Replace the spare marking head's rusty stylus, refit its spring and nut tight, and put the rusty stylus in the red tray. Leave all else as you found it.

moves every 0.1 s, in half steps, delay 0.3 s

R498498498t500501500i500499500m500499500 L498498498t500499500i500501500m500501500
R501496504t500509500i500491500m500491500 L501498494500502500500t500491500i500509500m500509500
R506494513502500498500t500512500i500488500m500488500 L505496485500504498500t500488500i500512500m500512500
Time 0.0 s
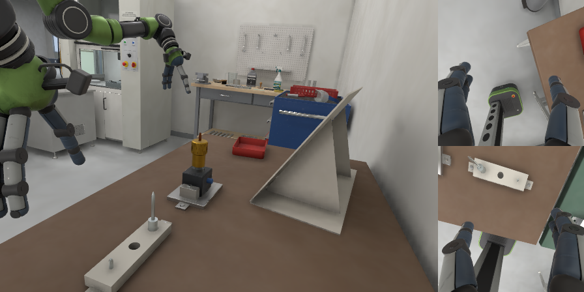C517 R447537332517598500501500400126t500425646i512574647m488574647e352478326 L460524521513599511568499427126t500575645i512426647m488426647e388477460

R516490534501498496500t500511499i500489499m500489499 L518494464501510496500t500489500i500511500m500511500
R528484552502498491500t500510499i500490499m500490499 L530492444502516491500t500489500i500511500m500511500
R542476572502496489500t500511500i500489500m500489500 L545490423502520489500t500489500i500511500m500511500
R548472585504496489500t500512500i500488500m500488500 L552486409502524487500t500489500i500511500m500511500
R554470596506496489500t500512500i500488500m500488500 L557486400502528487500t500489500i500511500m500511500
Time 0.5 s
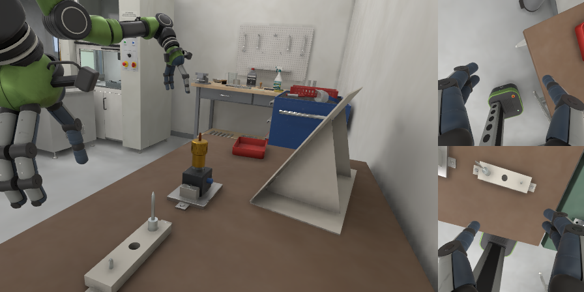C517 R450535337520598501501500400102t500439645i512559647m488559647e353477327 L464523516515598510564498423104t500561646i512440647m488440647e388478458

R557468597506496487500t500512500i500488500m500488500 L558486398503528485500t500489500i500511500m500511500
R555468598506496487500t500512500i500488500m500488500 L558486398503528485500t500489500i500511500m500511500
R555468598505496485500t500501500i500499500m500499500 L560486397501528486500t500489500i500511500m500511500
R555468598505496485500t500510499i500492500m500492500 L560486397501528486500t500489500i500512500m500512500
R555468598506496487500t500504500i500496500m500496500 L558488398501528486500t500488500i500512500m500512500
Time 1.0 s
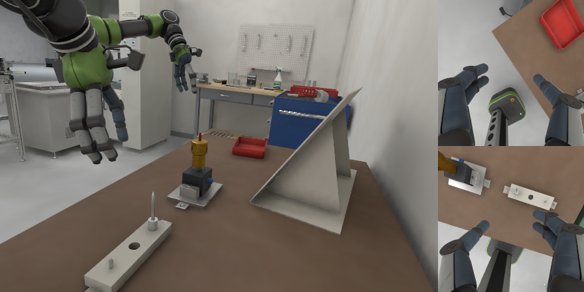C517 R463529357528596504505503400066t500458646i512541647m488541647e362474333 L477521495527596509547495412069t500544646i512457647m488457647e388480450

R554468596506496487500t500505500i500495500m500495500 L557486400501528486500t500488500i500512500m500512500
R553470592504496487500t500508499i500493499m500493499 L556486404502528487500t500497499i500502499m500502499
R543474578504496489500t500520495i500485497m500485497 L548488418502524489500t500489497i500509498m500509498
R531480557502498491500t500499500i500499500m500499500 L535492437501518492500t500495500i500505500m500505500
R519486539503498493500i500504501m500504501 L523492457501512492500
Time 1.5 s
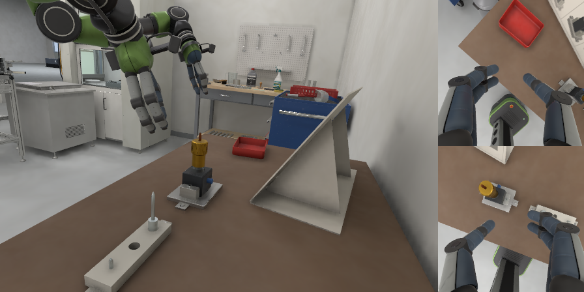C517 R476523379537593509508506401051t500466645i512534646m488534646e372467341 L491518472538593503526493404038t500528646i512473647m488473647e391480445

R513488524 L513494469501508494500t500498500i500502500m500502500
R505492515t500496501 L507494480t500484494i500512496m500512496
L502496489t500498500i500501500m500501500
Ri500501500m500501500 Lt500504502
Lt500508503
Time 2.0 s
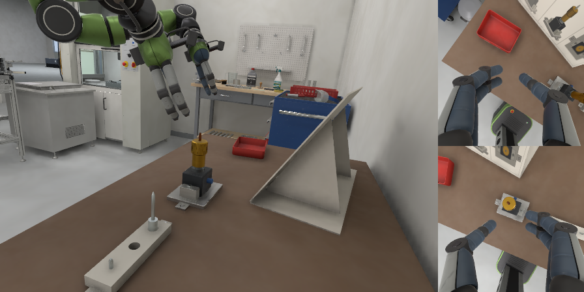C517 R482520388540591510510507401050t500465645i512533647m488533647e377462345 L497517462542591501517493402021t500518644i512481645m488481645e393480443

hold
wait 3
R493496497 L494496499
hold
L494496499
hold
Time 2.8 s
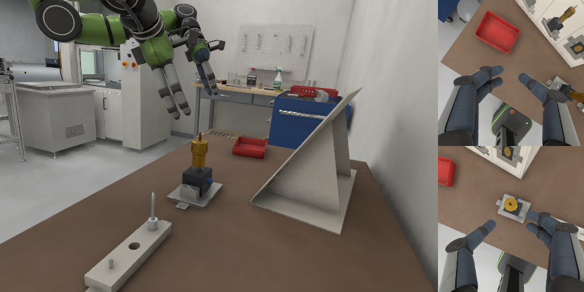C517 R482520389541591511510507401051t500465645i512534647m488534647e377462345 L497517462542591500516493402026t500522645i512479646m488479646e393480443

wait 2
L497498496
R495496495 L495498495500502500500 B501501501
R492496491 L494498491 B501503502
R490498488 L492498487 B502504502
R485500484500502500500 L491498483 B503505503
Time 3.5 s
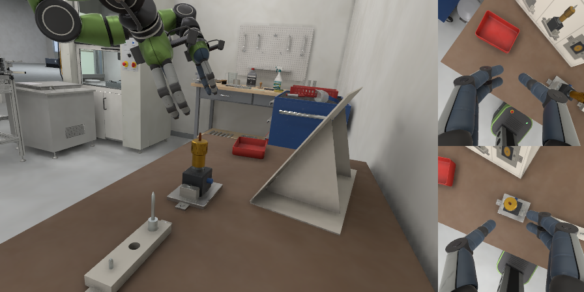C517 R482519389541591511510507401051t500465645i512534647m488534647e376462345 L497517462542591500516493402026t500522645i512479646m488479646e393480443

R482500481 L488498480500502500500 B504506504
R479500475 L487498474 B504507504
R478498471500502498500 L484498470500504500500 B505508505
R476498468500504500500 L484496466 B505510506
R473498466500504500500 L481498465 B506511507
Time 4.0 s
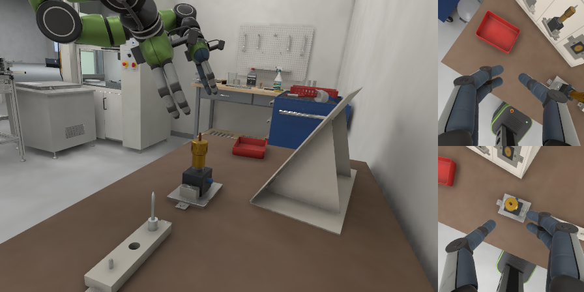C517 R482519389541591511510507401051t500465645i512534647m488534647e376465346 L497517462542591500516493402026t500522645i512479646m488479646e393481444

R471498465500504500500 L481498463500504500500 B506511507
R471498463 L478500459 B507512507
R468498457500504500500 L478498455500504500500 B507513508
R465500456500504500500 L477498453500504498500 B507513508
R465500456500504500500 L477498453500504498500 B507514508
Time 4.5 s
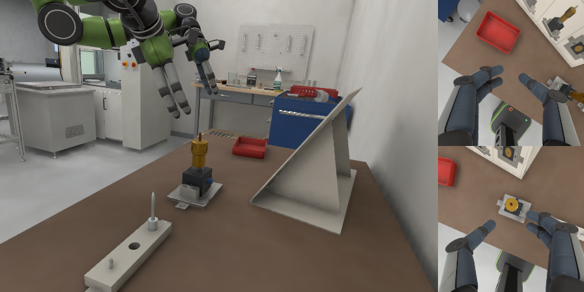C517 R482519389541591511510507401051t500465645i512534647m488534647e376471347 L497517462542591501516493402026t500522645i512479646m488479646e392482446

R465498454500504500500 L475498452500504500500 B508514509
R463498454500504500500 L475498452498504500500 B508515509
R465498454500506500500 L476498449498506500500 B508515509
R465498452 L474498450 B508515509
R465498452500504500500 L474498450500506500500 B508514509
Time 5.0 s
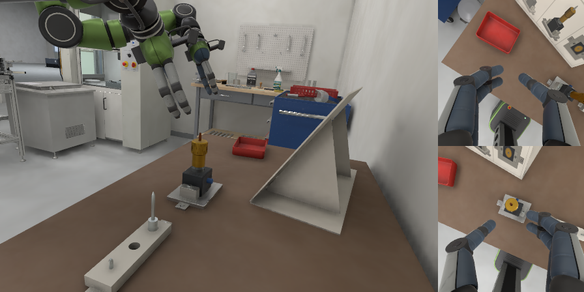C517 R482519389541591511510507401051t500465645i512534647m488534647e376476349 L497517463542591501517493402026t500522645i512479646m488479646e391484449

R463500452500504500500 L474498450 B508514509
R463500454500504500500 L474496450500504500500 B508514508
R465498456500504500500 L475498452500504500500 B508513508
R468498457500504500500 L478498455 B507513508
R468498459500504500500 L478498457500504498500 B506512508
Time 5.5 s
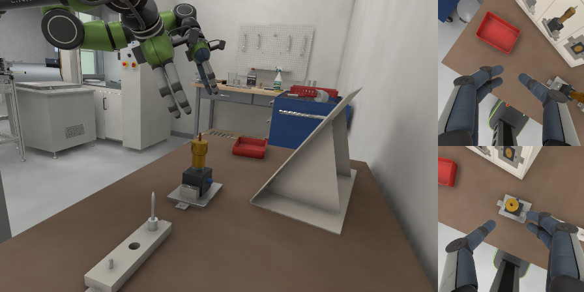C517 R482519389541591511510508401051t500465645i512534647m488534647e376480352 L497517462542591500516493402026t500522645i512479646m488479646e390485454

R470500461500504500500 L480498459500504498500 B506512507
R471500465500504500500 L479498463500504500500 B506511507
R475498466500504500500 L481498465500504500500 B506510506
R476500470 L484498468 B505508505
R478498471500502500500 L486498470500504500500 B504508505
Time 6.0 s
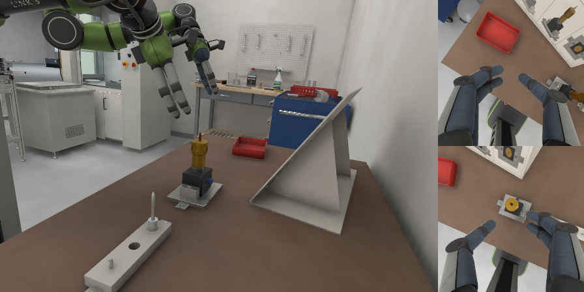C517 R482519389541590511510508401051t500465645i512534647m488534647e376482355 L497517462543590500516493402026t500522645i512479646m488479646e389485458

R481498475500502500500 L487498474 B504507504
R484498481 L489498482 B503505503
R487500486498502500500 L491498485 B502504502
R490498490 L492498487 B501503502
R493498493
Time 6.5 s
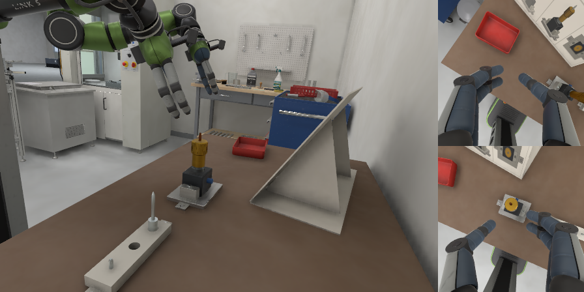C517 R482519389541591511510508401051t500465645i512534647m488534647e375483357 L497517462542591500516493402026t500522645i512479646m488479646e388485460

hold
hold
hold
R498500498
hold
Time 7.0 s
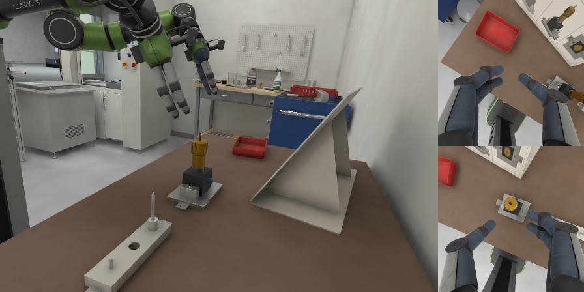C517 R481519389541591510510507401051t500465645i512534647m488534647e375483358 L497517462542591500516493402026t500522645i512479646m488479646e388485461

hold
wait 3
R504502501499500504500
R511508504496500513500
R521518506494500523500
R532524508491500530500
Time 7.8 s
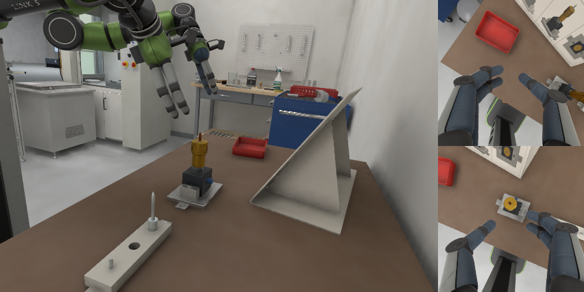C517 R481520389540591510510507401051t500465645i512534647m488534647e375483358 L497517462542591500516493402026t500522645i512479646m488479646e388485461

R539530511490500536500
R539532511491500538500t500503500i500497500m500497500
R536536510490500536500t500506499i500495499m500495499
R530542509492500534500t500502500i500498500m500498500
R521546506495500525500t500507498i500495499m500495499
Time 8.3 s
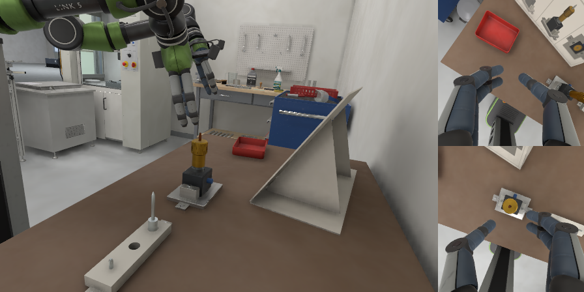C517 R487525390521598505508503400051t500465645i512534647m488534647e389480360 L497517462542591500516493402026t500522645i512479646m488479646e388485461

R511548504497500515500t500499501i500501501m500501501
R504546501t500498501
R500542500
R498532498500500500500
R498520498
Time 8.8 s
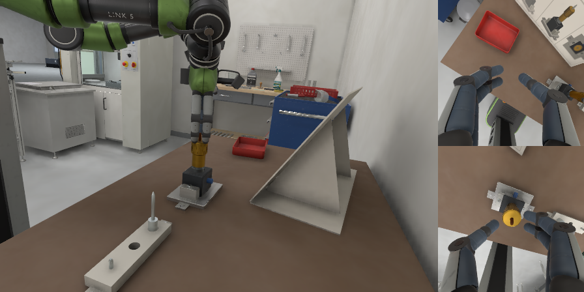C517 R493536392500600500508500400044t500469645i512530647m488530647e409469363 L497517462542591500516493402026t500522645i512479646m488479646e388485461

R498510498
hold
hold
hold
hold
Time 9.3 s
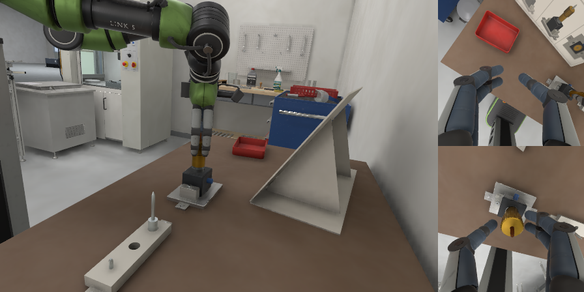C517 R493541392500600500508500400046t500468646i512531647m488531647e410468363 L497517462542591500516493402026t500522645i512479646m488479646e388485461

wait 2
Rt500506500i500494500m500494500
hold
Rt500506500i500494500m500494500
Rt500506500i500494500m500494500
Rt500506500i500494500m500494500
Rt500506500i500494500m500499500
Rt500505498i500496498m500495498
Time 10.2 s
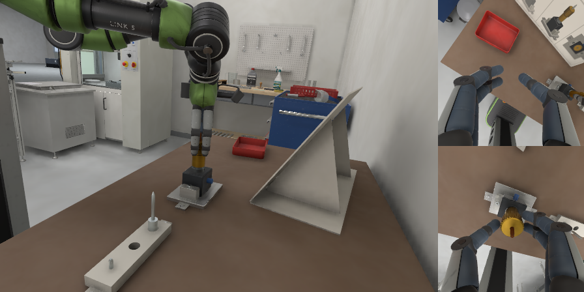C517 R493541392500600500508500400034t500474646i512525647m488525647e410469363 L497517462542591500516493402026t500522645i512479646m488479646e388485461

Rt500514494i500489496m500488496
Rt500522490i500483493m500481493
R498498500500496500500t500523490i500481493m500481493
R498496498500478498500
R496496499500456498500
R496496499499424496500
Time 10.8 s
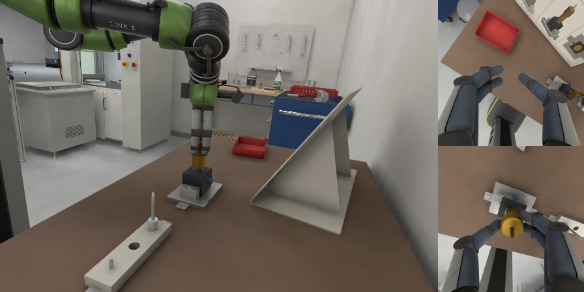C517 R493541392500600500508500400027t500478645i512522646m488523646e410468363 L497517462542591500516493402026t500522645i512479646m488479646e388485461

R496496499499398494500
R495496497499380492500
R495496497499376492500
R495496497497376492500
R497496496495376493500
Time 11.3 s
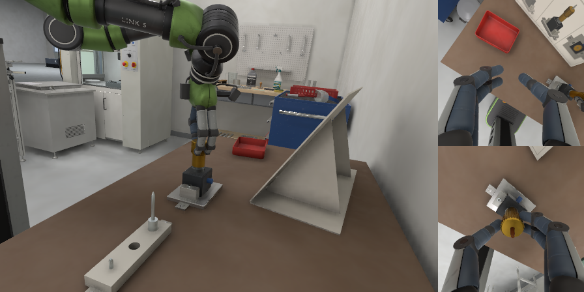C517 R493541392503600500554498416027t500478645i512522646m488523646e419461365 L497517462542591500516493402026t500522645i512479646m488479646e388485461

R497496496493376493500
R497496496491376494500
R499496496491376494500
R500496498489376496500
R502496498489376498500
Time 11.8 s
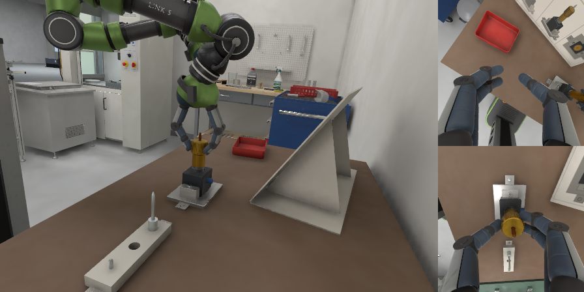C517 R492541391508600503600492495026t500479644i512522647m488523646e427452372 L497517462542591500516493402026t500522645i512479646m488479646e388485461

R502496500488376500500
R502496500490374502500
R502496500491374504500
R502496500492374503500
R502496502492376503500
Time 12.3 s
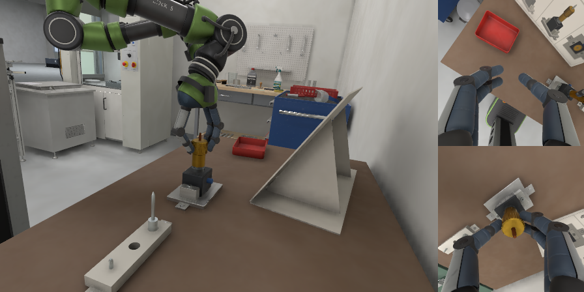C517 R492541391505600503562494578026t500479644i512522647m488523647e422456378 L497517462542591500516493402026t500522645i512479646m488479646e388485461

R502496502494376501500
R500496502496376501500
R500496502500374498500
R500496502500374498500
R498496502502374498500
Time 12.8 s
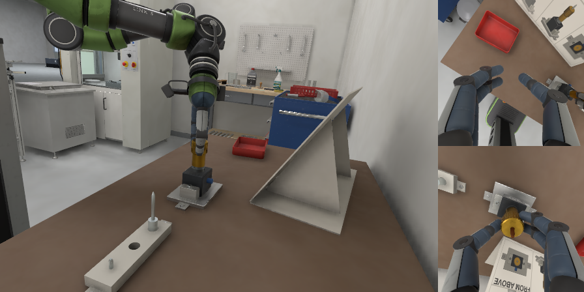C517 R493541391499600501472499596027t500478644i512522646m488522646e408468376 L497517462542591500516493402026t500522645i512479646m488479646e388485461

R498496502501378496500
R498496502501396496500
R498496502501422496500t500517494i500486495m500486495
R498496500501454496500t500506499i500495499m500495499
R498496500502482498500t500499500i500501500m500501500
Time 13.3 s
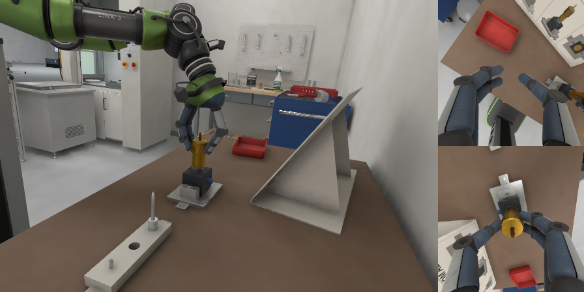C517 R493541391498600500406498534027t500478644i512522646m488522646e395476369 L497517462542591500516493402026t500522645i512479646m488479646e388485461

R498496500502516498500t500498500i500502500m500502500
R498498500502546500500t500497500i500503500m500503500
R498498498502582500500i500503500m500503500
R498498498500608500500
R498498498498624500500i500502500
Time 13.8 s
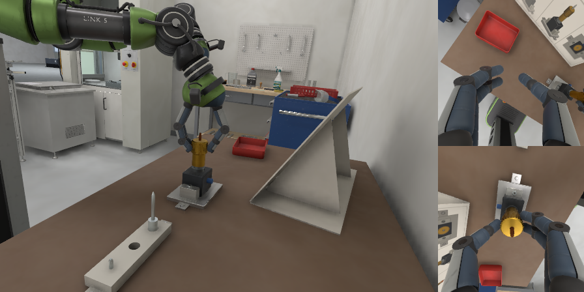C517 R493541391500600500401500514032t500475645i512524647m488524646e394477368 L497517462542591500516493402026t500522645i512479646m488479646e388485461

R498498498498630498500
R498496498500632498500t500499500
R497496496499632496500i500501500
R495496497501632496500
R495498497503630495500t500499500
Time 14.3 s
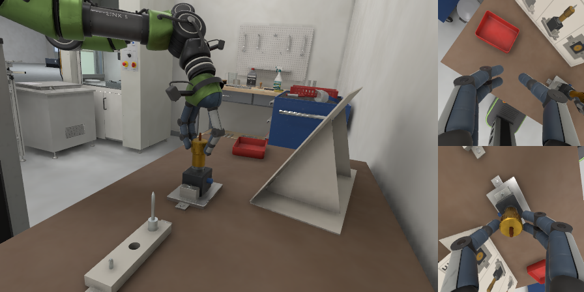C517 R493541391500600501445499584036t500473645i512527647m488527647e405469375 L497517462542591500516493402026t500522645i512479646m488479646e388485461

R493498497507630495500t500499500m500501500
R493496497509630494500t500499500
R493496497509630496500t500499500
R496496499512632498500
R496496499512632500500
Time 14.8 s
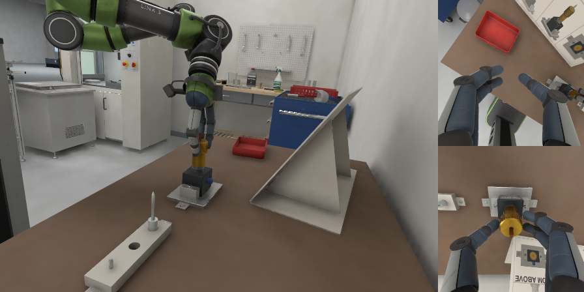C517 R493541391506600502542496591038t500472645i512528647m488527647e420457378 L497517462542591500516493402026t500522645i512479646m488479646e388485461

R496498499513632502500
R496498499511630506500
R498498500512630508500
R498498500510630508500
R498498500508632509500
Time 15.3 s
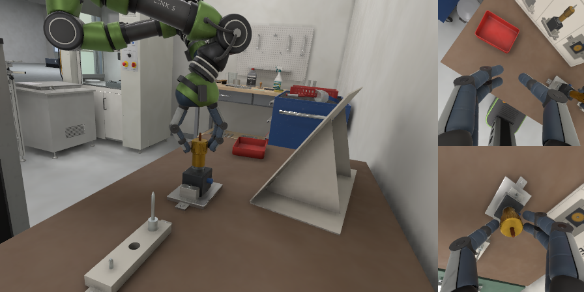C517 R493541391509600501599491513039t500471645i512528647m488528647e426452373 L497517462542591500516493402026t500522645i512479646m488479646e388485461

R498498500505632507500
R500498500505632507500
R498498500505630505500
R500498500503632504500
R498498500502632502500
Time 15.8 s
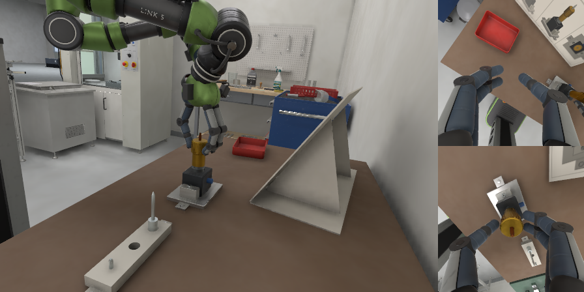C517 R493541392503600499564497423039t500471645i512528647m488528647e418462365 L497517462542591500516493402026t500522645i512479646m488479646e388485461

R498498500502632500500
R498498498502630498500
R500498498500628498500t500504500i500496500m500496500
R500498500499608496500i500495500m500495500
R500498502501584496500t500504500i500495500m500495500
